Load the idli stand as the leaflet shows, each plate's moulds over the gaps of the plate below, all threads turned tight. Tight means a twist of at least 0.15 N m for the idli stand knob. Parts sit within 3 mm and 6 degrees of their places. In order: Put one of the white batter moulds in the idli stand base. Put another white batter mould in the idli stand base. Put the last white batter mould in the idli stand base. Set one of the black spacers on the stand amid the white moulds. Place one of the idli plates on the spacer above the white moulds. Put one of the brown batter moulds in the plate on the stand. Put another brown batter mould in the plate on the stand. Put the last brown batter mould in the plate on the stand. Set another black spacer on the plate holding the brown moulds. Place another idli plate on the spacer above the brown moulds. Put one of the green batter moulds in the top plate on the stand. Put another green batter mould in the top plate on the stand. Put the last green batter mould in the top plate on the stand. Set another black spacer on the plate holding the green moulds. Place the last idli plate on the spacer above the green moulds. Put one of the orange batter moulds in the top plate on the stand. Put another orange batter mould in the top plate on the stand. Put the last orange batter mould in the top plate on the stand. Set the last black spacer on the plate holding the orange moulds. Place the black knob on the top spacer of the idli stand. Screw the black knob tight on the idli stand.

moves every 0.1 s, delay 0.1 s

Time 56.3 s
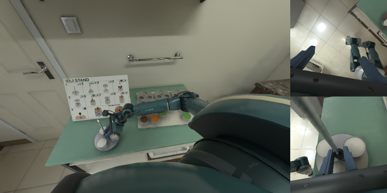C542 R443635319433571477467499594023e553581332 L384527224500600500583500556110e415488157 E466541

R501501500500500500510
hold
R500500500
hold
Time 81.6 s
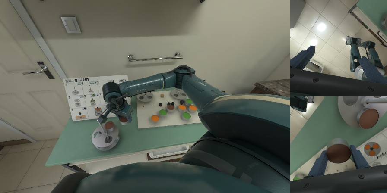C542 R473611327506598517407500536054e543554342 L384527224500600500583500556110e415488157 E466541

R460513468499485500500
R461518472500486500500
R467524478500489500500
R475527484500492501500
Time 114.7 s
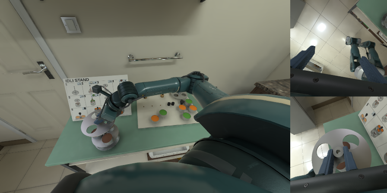C542 R446593317430571498497500600023e556560340 L384527224500600500583500556110e415488157 E466541

R496501506
hold
hold
R500500500
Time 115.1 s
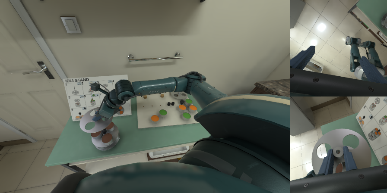C542 R444594320429571498498500600023e555560340 L384527224500600500583500556110e415488157 E466541

hold
R500501500
R500502499
R500503499
R500504500
R500505500
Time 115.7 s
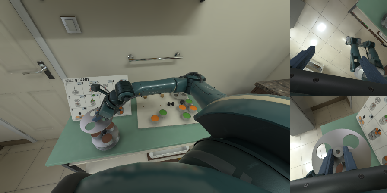C542 R444594320429571498498500600023e555561340 L384527224500600500583500556110e415488157 E466541

R500506500
R500505499
R500502500
hold
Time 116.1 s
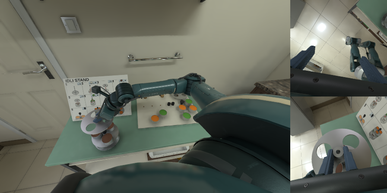C542 R444597320429571498498500600023e555562340 L384527224500600500583500556110e415488157 E466541

hold
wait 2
R500503500
R500508500
R500518500
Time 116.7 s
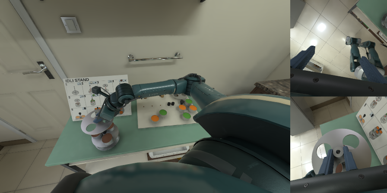C542 R444598320429571498498500600023e555562340 L384527224500600500583500556110e415488157 E466541

R500526500e501509497
R500533500
R500535500500499500500
R500533500
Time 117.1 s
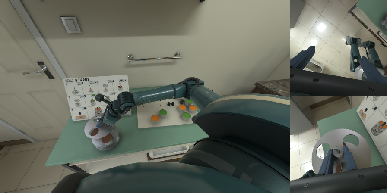C542 R444609320429571498498500600023e555566339 L384526224500600500583500556110e415488157 E466541

R500526500
R500518501
R500511500
R500505500
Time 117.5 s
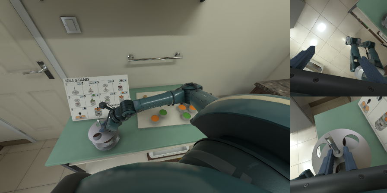C542 R444619320429571498497500600023e556572336 L384526224500600500583500556110e415488157 E466541

hold
hold
R500500500500500500513
hold
hold
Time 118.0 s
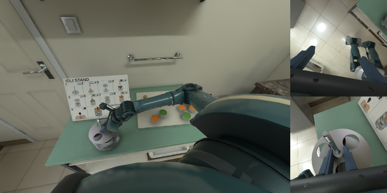C542 R444620320429571498497500600026e556572336 L384526224500600500583500556110e415488157 E466541

hold
R501499500
R507495500
R516489501
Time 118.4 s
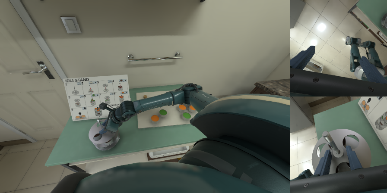C542 R444620320429571498497500600036e556572336 L384527224500600500583500556110e415488157 E466541

R530484504500500498500e527481502
R541483509501500495506e535473502
R552494519501501488500
R558508527500501482506
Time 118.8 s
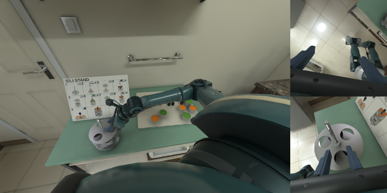C542 R455614322432573498497499600041e566565337 L384527224500600500583500556110e415488157 E466541

R560514532500501480500
R562516534500501478505
R562516534500501478500
R563515534500501478504
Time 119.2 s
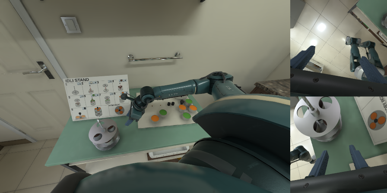C542 R479618334453588500499500600052e579556334 L384527224500600500583500556110e415488157 E466541

R563514534500501478500
R563514534500501478505e512489495
R562514534500501478500
R562513534500501479505
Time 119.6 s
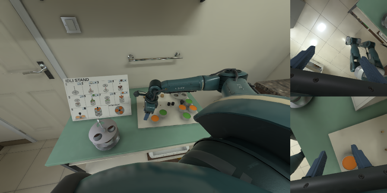C542 R505624348482598500500500600061e586552331 L384527224500600500583500556110e415488157 E466541

R560513531500501480500
R555514528500501481500
R538515520500500486500
R521514512500500492500
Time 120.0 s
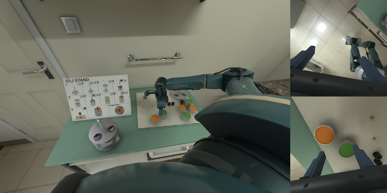C542 R527629359507600500501500600066e589551330 L384527224500600500583500556110e415488157 E466541

R508509504
R502504501
hold
hold
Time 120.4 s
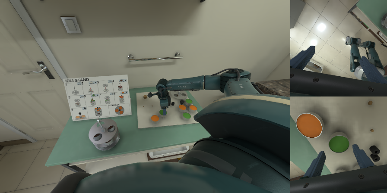C542 R536634364517599500501500600066e588552330 L384527224500600500583500556110e415488157 E466541

R500504501
R501509501
R501516501
R501520501
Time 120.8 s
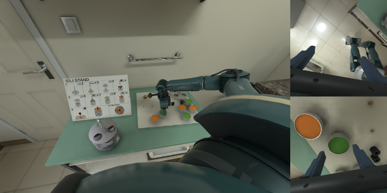C542 R536635364517599500501500600066e587552331 L384527224500600500583500556110e415488157 E466541

R500519500
R500513500
R499506500
R500502500
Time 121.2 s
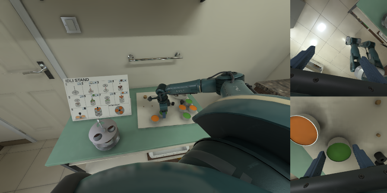C542 R536643364517599500501500600066e585555331 L384527224500600500583500556110e415488157 E466541

hold
R500500500500500499460
R500500500500500499460
R500500500500500500460
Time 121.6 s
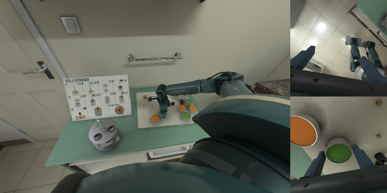C542 R536643364518598500501500600065e585555331 L384527224500600500583500556110e415488157 E466541

R500500500500500500460
R500500500500500500490
R500500500500500500490
R500500500500500500490
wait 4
R500491500
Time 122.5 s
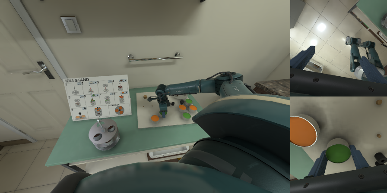C542 R536643364518598500501500600054e585555331 L384527224500600500583500556110e415488157 E466541

R499481500
R497468498
R492460493500499500500
R479467482500496500500e498490503
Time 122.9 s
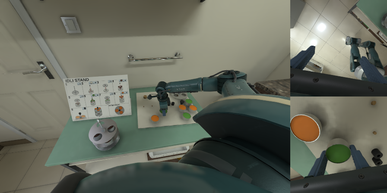C542 R535636364518598500501500600054e587553331 L384527224500600500583500556110e415488157 E466541

R466479471500494500500e489494508
R459487465500493500500
R457489464499492500500
R457490464499492500500
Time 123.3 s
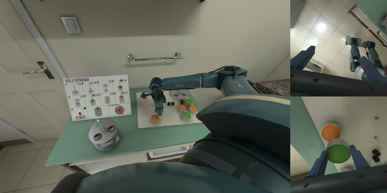C542 R526626355518598502495499600054e583550333 L384527224500600500583500556110e415488157 E466541

R457490464500492500500
R457490463500493500500
R456489463500493500500
R456489463500492500500
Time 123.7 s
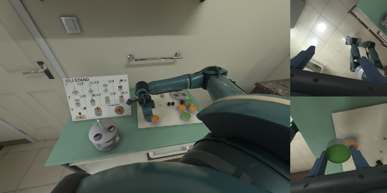C542 R505621338517598504483499598054e570553339 L384527224500600500583500556110e415488157 E466541

R456489464500492500500
R457490464499492500500e448501505
R458490464499492500500
R457490464500492500500
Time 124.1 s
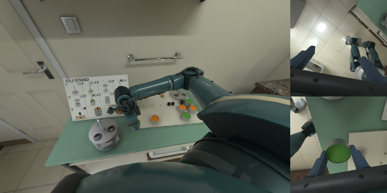C542 R487616323517598505472500596054e549555342 L384527224500600500583500556110e415488157 E466541

R456489464500493501500
R454489468500493501500
R452489474500492500500
R448490486500493500500
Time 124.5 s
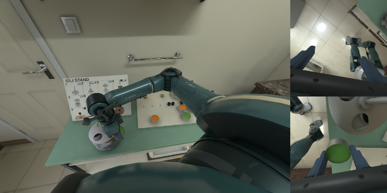C542 R471613310516598507463500593054e526555340 L384526224500600500583500556110e415488157 E466541

R446492499500494501500
R451500510499495501500
R459508515500496501500
R476515512500497501500
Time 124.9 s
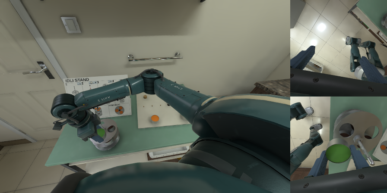C542 R447609307516598508453500588054e507553332 L384527224500600500583500556110e415488157 E466541

R491518507
R499513503
hold
hold
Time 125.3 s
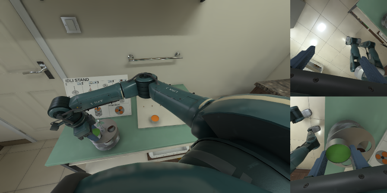C542 R441615310515598508451500587054e503555329 L384526224500600500583500556110e415488157 E466541

hold
R501502501
R501504502
R501505502
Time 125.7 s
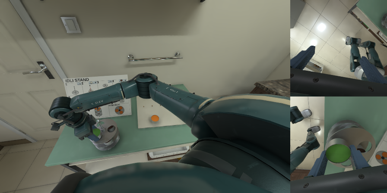C542 R441616310515599508451500587054e504555329 L384526224500600500583500556110e415488157 E466541

R500505502
R500505501
R500506500
R501506499
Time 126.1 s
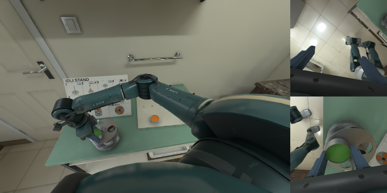C542 R441618311515599508451500587054e504556329 L384526224500600500583500556110e415488157 E466541

R501505500
R500503500
hold
hold
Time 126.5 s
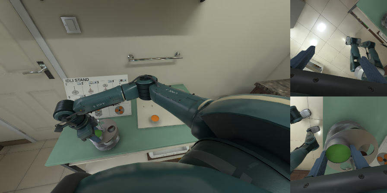C542 R441620311515598509451500587054e504557329 L384526224500600500583500556110e415488157 E466541

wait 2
R499499499
R499500499
hold
R500501500
hold
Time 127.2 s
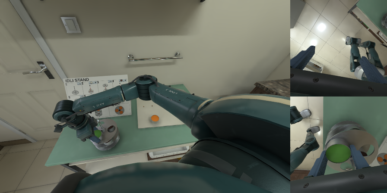C542 R441620310515598509451500587054e504557329 L384526224500600500583500556110e415488157 E466541

hold
R500501500500500500511
hold
hold
hold
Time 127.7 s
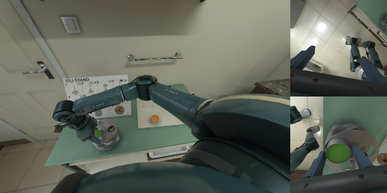C542 R441620310515598509451500587065e504557329 L384526224500600500583500556110e415488157 E466541

R500495500
R500487499
R505479505500502500500
R513476515500506500500
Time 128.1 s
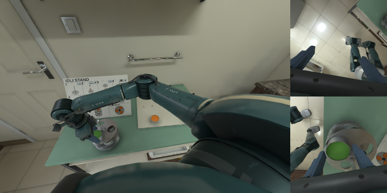C542 R441617310515599509451500587065e504556329 L384526224500600500583500556110e415488157 E466541

R526482526500511500503
R542496533500516499500
R554506533500519499500
R559509527500520500500
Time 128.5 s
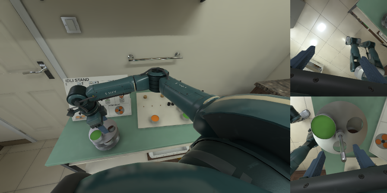C542 R454612321517598506468500595068e515553336 L384527224500600500583500556110e415488157 E466541

R562509521500520500500
R564509519500521500500
R564510518500521499500
R563510517500521499500
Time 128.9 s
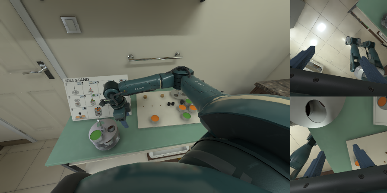C542 R480616330517599501497499600068e541555342 L384526224500600500583500556110e415488157 E466541

R563509517500521499500
R564509517500521500500
R564509517499520500500
R563509517499520500500
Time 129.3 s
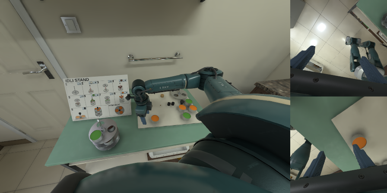C542 R507620337516599496527500596068e569554339 L384526224500600500583500556110e415488157 E466541

R563509518500520499500
R563509518500521499500
R564509517500521500500
R563509517500520500500
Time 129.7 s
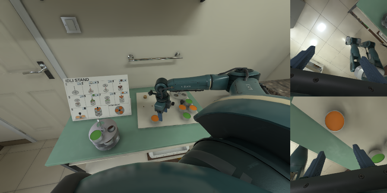C542 R533623345515598490554500584068e592550328 L384526224500600500583500556110e415488157 E466541

R563509518500520500500
R562509518500520500500
R562510517500520499500
R559511516500519499500
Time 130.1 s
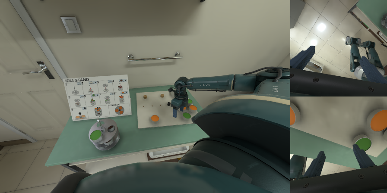C542 R560627352511599487576500565068e605544316 L384526224500600500583500556110e415488157 E466541

R546512513501515500500
R530513509501510500500
R513511504
R505506502
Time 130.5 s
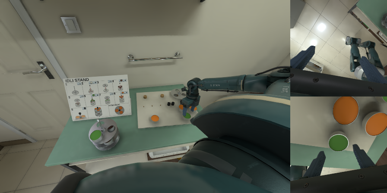C542 R577632356509599485587500549068e609541311 L384526224500600500583500556110e415488157 E466541

R501501500500500500500
R500500500
R499500500
R499502500
R498506499
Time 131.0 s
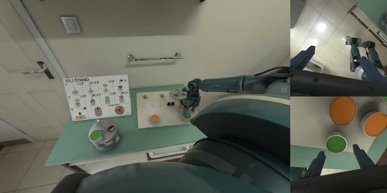C542 R577633357508599485587500549068e609541311 L384526224500600500583500556110e415488157 E466541

R498513498
R498519498
R499520499
R500517500
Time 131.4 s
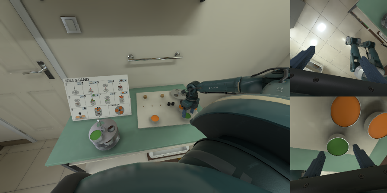C542 R577638356508599485587500549068e608542313 L384526224500600500583500556110e415488157 E466541

R500510500
hold
hold
R500500500500500500460
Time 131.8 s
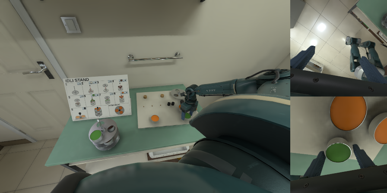C542 R577643356509598485587500549068e607544314 L384526224500600500583500556110e415488157 E466541

R500500501500500500460
R500500501500500500460
R500500500500500500460
R500500500500500500490
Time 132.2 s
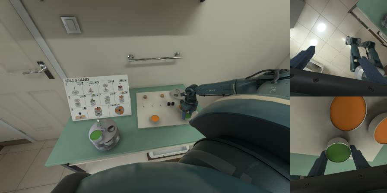C542 R577643356509598485587500549054e607544314 L384526224500600500583500556110e415488157 E466541

R500500500500500500490
R500500500500500500490
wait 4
R500491500
R499480500
R496468500
R489462498
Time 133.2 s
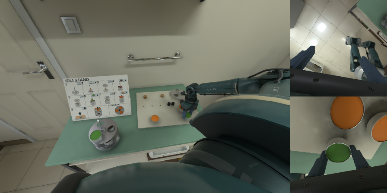C542 R577639356509599485587500549054e608543313 L384526224500600500583500556110e415488157 E466541

R472468498500499500500
R455481496500498500500
R445489496499497500500
R444491496499497500500
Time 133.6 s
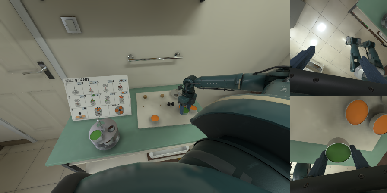C541 R566627355509599486586500550054e608542313 L384526224500600500583500556110e415488157 E466541

R444492496500497500500e476511526
R443492495500497500500e472508527
R444491496500497500500
R443492495500497500500
